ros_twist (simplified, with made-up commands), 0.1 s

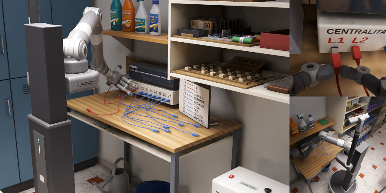R 672 345 861, 69 -21 -70, -16 -98 13, 7, tips 0 -18 158, 30 94 177, 0 13 161, -30 94 177. Camera -931 -1673 1544, 63 72 -27, 75 -66 0

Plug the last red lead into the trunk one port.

twist: {linear: {x: 0.026, y: 0.001, z: -0.001}, angular: {x: 0.00, y: 0.00, z: 0.00}}
gripper: {position: 0.000}
thumb: {thumb_x: 0.000, thumb_y: 0.000, thumb_z: 0.000}
index: {index_x: 0.000, index_y: 0.000, index_z: 0.000}
middle: {middle_x: 0.000, middle_y: 0.000, middle_z: 0.000}
ring: {ring_x: 0.000, ring_y: 0.000, ring_z: 0.000}
